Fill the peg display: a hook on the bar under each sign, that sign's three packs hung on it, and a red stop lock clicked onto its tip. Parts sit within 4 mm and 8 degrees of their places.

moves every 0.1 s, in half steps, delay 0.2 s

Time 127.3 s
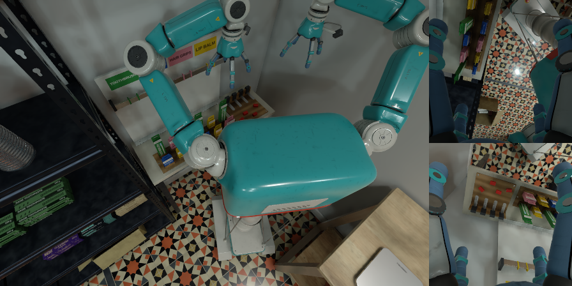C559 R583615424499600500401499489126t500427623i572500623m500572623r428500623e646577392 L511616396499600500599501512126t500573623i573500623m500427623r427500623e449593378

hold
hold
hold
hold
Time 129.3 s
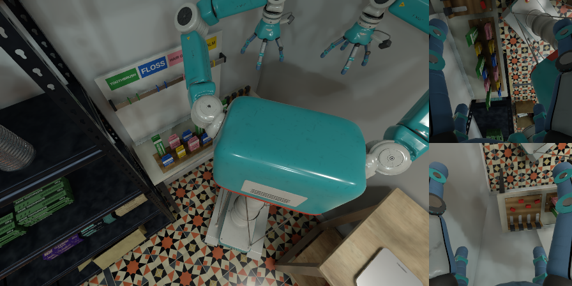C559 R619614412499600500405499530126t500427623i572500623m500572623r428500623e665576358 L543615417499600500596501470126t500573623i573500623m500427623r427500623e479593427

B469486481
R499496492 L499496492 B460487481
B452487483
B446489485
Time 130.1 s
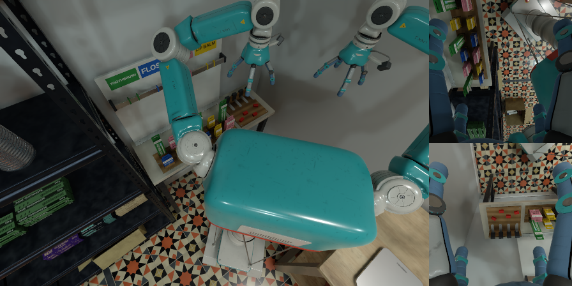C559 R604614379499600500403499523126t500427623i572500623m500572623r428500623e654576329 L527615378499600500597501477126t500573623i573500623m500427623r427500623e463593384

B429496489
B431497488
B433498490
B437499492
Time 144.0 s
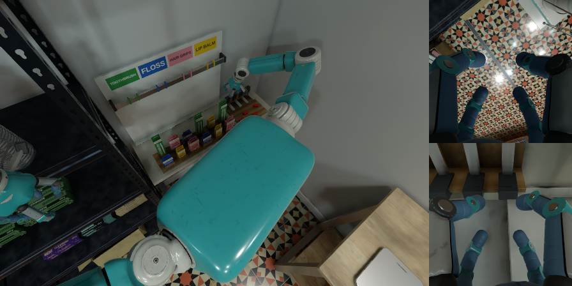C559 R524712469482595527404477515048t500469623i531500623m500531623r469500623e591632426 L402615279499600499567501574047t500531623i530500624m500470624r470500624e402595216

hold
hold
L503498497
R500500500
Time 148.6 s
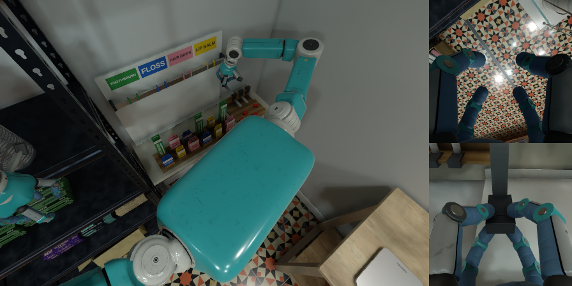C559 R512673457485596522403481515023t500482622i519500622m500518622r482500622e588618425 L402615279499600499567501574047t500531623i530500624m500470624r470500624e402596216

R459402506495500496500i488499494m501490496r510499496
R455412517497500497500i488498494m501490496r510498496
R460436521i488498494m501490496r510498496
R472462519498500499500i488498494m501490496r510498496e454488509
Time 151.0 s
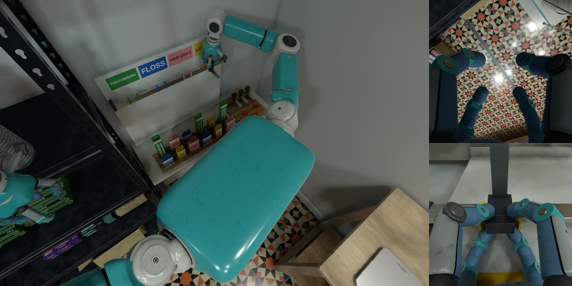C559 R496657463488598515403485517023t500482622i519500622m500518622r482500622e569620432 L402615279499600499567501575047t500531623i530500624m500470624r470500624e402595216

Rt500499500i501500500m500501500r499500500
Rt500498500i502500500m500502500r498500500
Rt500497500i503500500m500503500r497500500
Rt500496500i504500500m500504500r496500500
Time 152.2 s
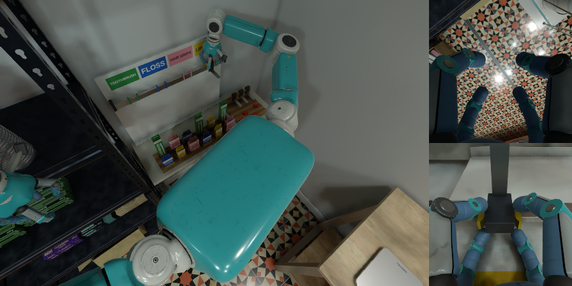C559 R495657463488598515403485517042t500472623i528500623m500527623r473500623e568620432 L402615279499600499567501575047t500531623i530500624m500470624r470500624e402595216

hold
R504480498t500497500i503500500m500503500r497500500
R507464495
R515460494m500503500r497500500
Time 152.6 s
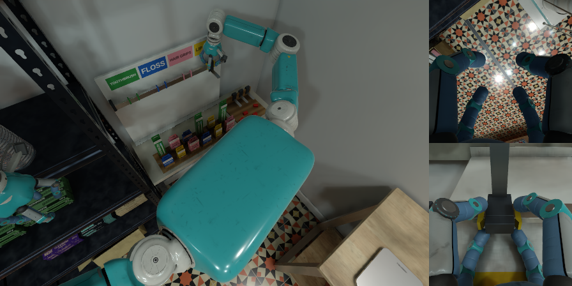C559 R496657463488598515403485517042t500472623i528500623m500527623r473500623e569619432 L402615279499600499567501575047t500531623i530500624m500470624r470500624e402595216

R528468500502500501500
R551478516503500503500
R576488533503500503500
R591498543503500503500
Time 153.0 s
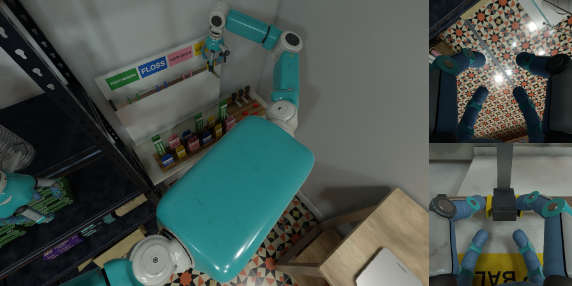C559 R499650463487598515403485517048t500469623i530500623m500530623r470500623e571617431 L402615279499600499567501575047t500531623i530500624m500470624r470500624e402595216

R597508545505500504500
R594522546506500502500
R590538542504500501500
R576560533
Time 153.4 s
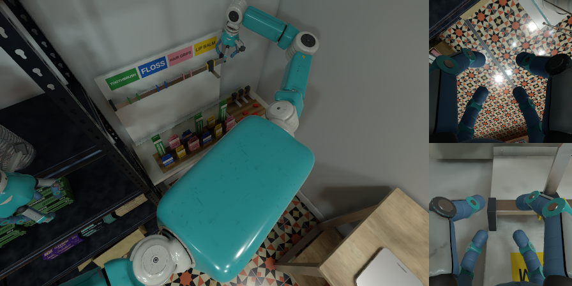C559 R520651473485597519403481517048t500469623i531500623m500531623r469500623e589614424 L402615279499600499567501575047t500531623i530500624m500470624r470500624e402595216

R562580525502500501500
R541596513
R522602505502500501500
R504606498502500501500e499516504
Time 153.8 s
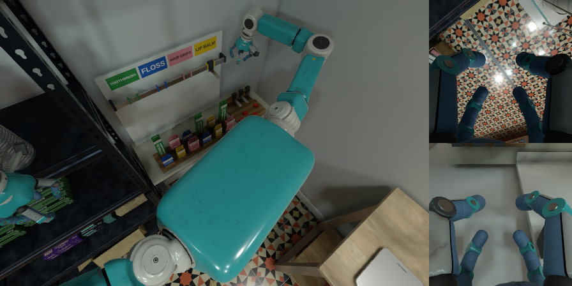C559 R534663479484596521403481516048t500469623i531500623m500531623r469500623e596614420 L402615279499600499567501575047t500531623i530500624m500470624r470500624e402595216

R494608495503500503500
R485606493505500504500
R485606490506500502500
R489604491506500502500
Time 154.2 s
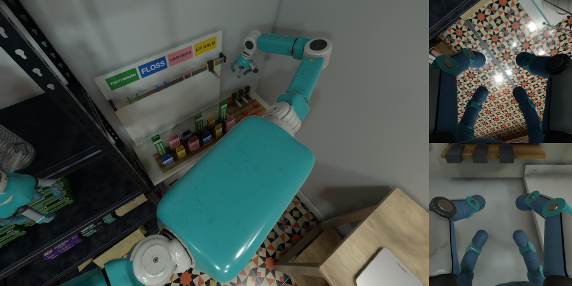C559 R536686480483596523403479516048t500469623i531500623m500531623r469500623e597618421 L402615279499600499567501575047t500531623i530500624m500470624r470500624e402596216

R496596492
R501574493503500503500
R502548494
R503522497
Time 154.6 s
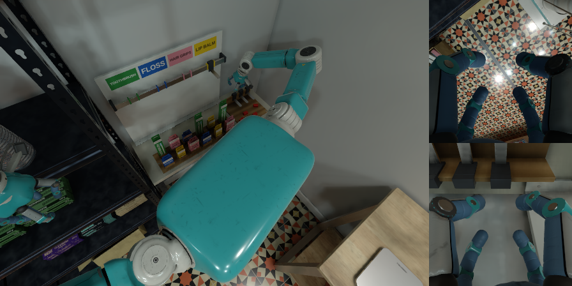C559 R533711478482595526404478515048t500469623i531500623m500531623r469500623e594629424 L402615279499600499567501575047t500531623i530500624m500470624r470500624e402596216

hold
hold
R500512503
R499524504
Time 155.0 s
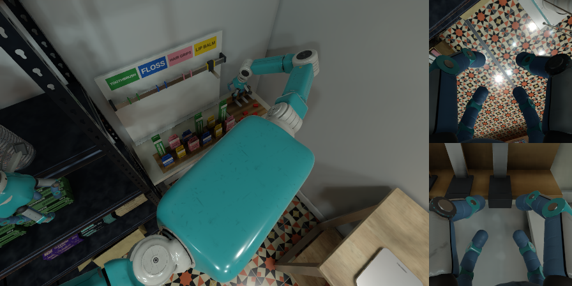C559 R534716478481594527404477514048t500469623i531500623m500531623r469500623e593631424 L402615279499600499567501575047t500531623i530500624m500470624r470500624e402595216

R499530502
R500526500
R501524498
R501520498
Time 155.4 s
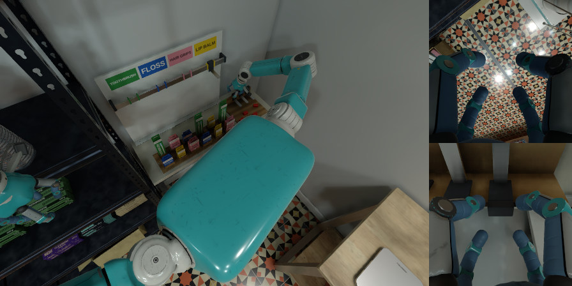C559 R533721479481595527404477514048t500469623i531500623m500531623r469500623e592634425 L402615279499600499567501575047t500531623i530500624m500470624r470500624e402596216

R500510500
R500502500
hold
hold
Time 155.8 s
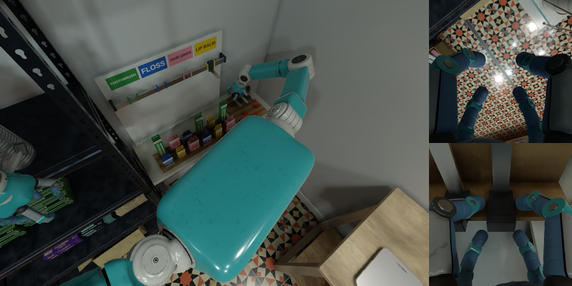C559 R533725479481595527404477515048t500469623i531500623m500531623r469500623e591637425 L402615279499600499567501575047t500531623i530500624m500470624r470500624e402596216

Rt500505500i495500500m500496500r504500500
Rt500512500i488500500m500488500r512500500
Rt500512500i488500500
Rt500511500i488500500m500488500r512500500
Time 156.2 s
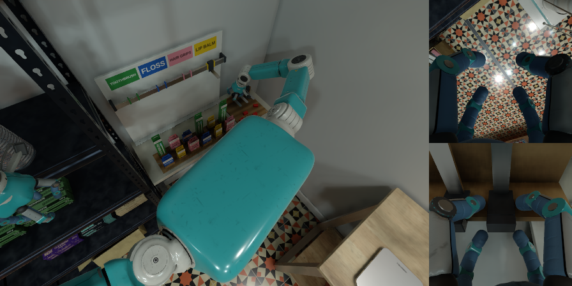C559 R533725479481594527404477514047t500470623i530500623m500530623r470500623e591637425 L402615279499600499567501575047t500531623i530500624m500470624r470500624e402595216

Rt500503498i495500498m500496498r504500498
Rt500505497i492500496m500492496r507500496
Rt500508495i488500493m500488493r511500494
hold
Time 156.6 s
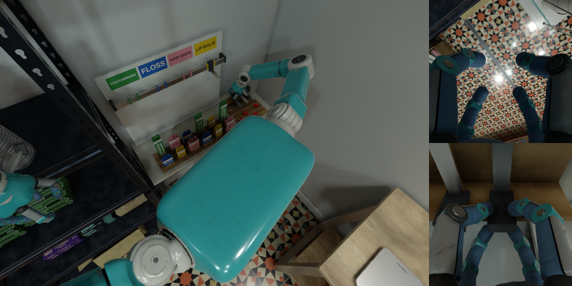C559 R534725478481595527404477515027t500480624i520500624m500521623r480500623e591637425 L402615278499600499567501575047t500531623i530500624m500470624r470500624e402596216

Ri487500494
hold
Ri486500493
Rr511500495
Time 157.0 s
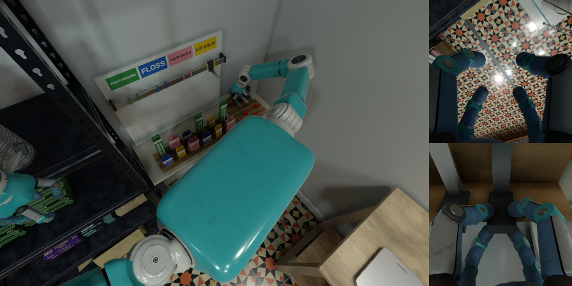C559 R533725478481595526404477515025t500481622i520500623m500519622r481500622e591637426 L402615279499600499567501575047t500531623i530500624m500470624r470500624e402596216

Rt500508497m500489495
R500492500
R501476498
R503456497
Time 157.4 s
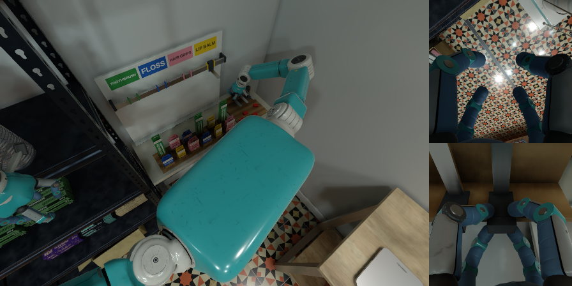C559 R533725478481595526404477515024t500482622i520500623m500519622r481500622e591637426 L402615279499600499567501575047t500531623i530500624m500470624r470500624e402596216

R507440485 L501498498
R511430468
R502424447498500499500
R488424429497500497500
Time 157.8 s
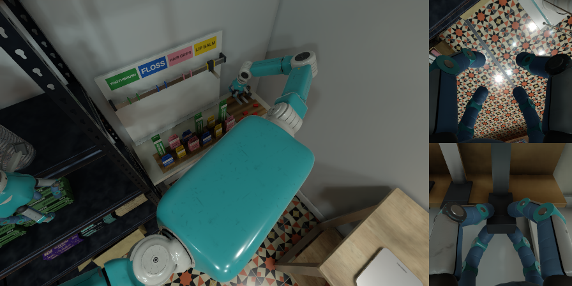C559 R534716476481594527404477514023t500482622i519500622m500518622r482500621e595628423 L402615279499600499567501575047t500531623i530500624m500470624r470500624e402595216

R479424421497500497500
R477424420497500497500
R475422423495500496500
R472420426
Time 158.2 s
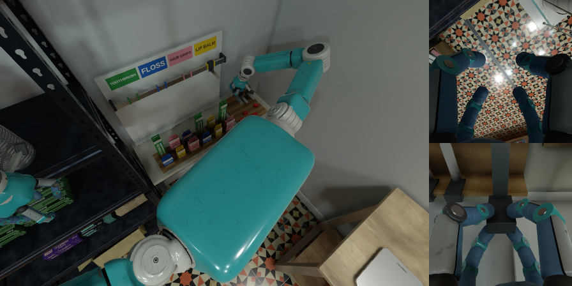C559 R532701463482595526404478515023t500482623i518500622m500518622r482500621e599620420 L402615279499600499567501575047t500531623i530500624m500470624r470500624e402595216

R466420431497500497500
R458418438t500508496i488499494m501491496r509499496
R449418448497498497500
R440418459
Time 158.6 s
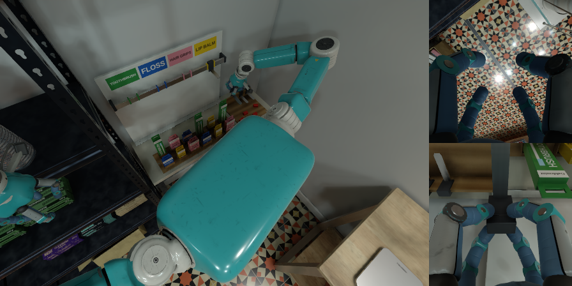C559 R525685447484596523403480516023t500482623i518500622m500518622r482500621e601613417 L402615279499600499567501575047t500531623i530500624m500470624r470500624e402595216

R429420473e440516539
R420422484e421516544
R414428495i488499494m501491496r509499496e403514543
R408434502i488499495m501491496r509499497
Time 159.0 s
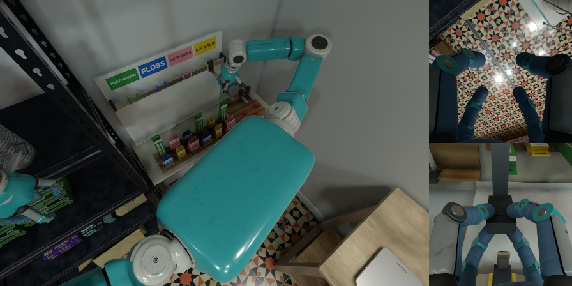C559 R510665437485596521403481515023t500482622i518500622m500518622r482500621e587616425 L402615279499600499567501575047t500531623i530500624m500470624r470500624e402595216

R404442510498500499500i488499495m501491496r509499497
R402448513i488499494m501491496r509499496
R402458516498500499500i488499494m501491496r509498496
R406468517497500497500i488498494m501491496r509498496
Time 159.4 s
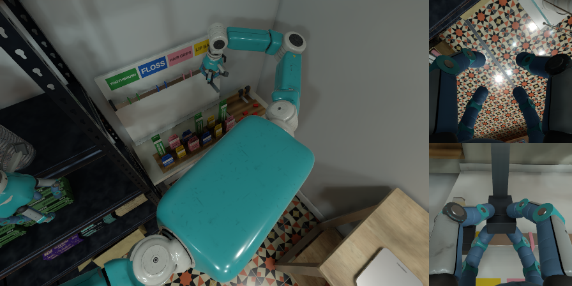C559 R489652438486597520403482516023t500482622i518500622m500518622r482500622e564618432 L402615279499600499567501575047t500531623i530500624m500470624r470500624e402595216

R426478515i488498494m501491496r509498496
R450488508498500499500t500508496i488498494m501491496r509498496
R476494504i488498494m501491496r509498496
Ri488498494m501491496r509498496
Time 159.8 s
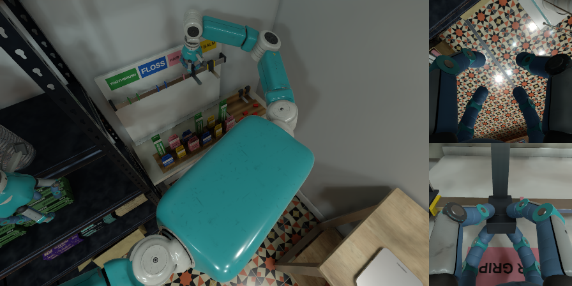C559 R472647441487598518403484516023t500482622i518500622m500518622r482500622e548617432 L402615279499600499567501575047t500531623i530500624m500470624r470500624e402595216

Ri488498494m501491496r509498496
Ri488498494m501491496r509498496
R501500498i488498494m501491496r509498496
R496510505497500500500i488498494m501491496r509498496
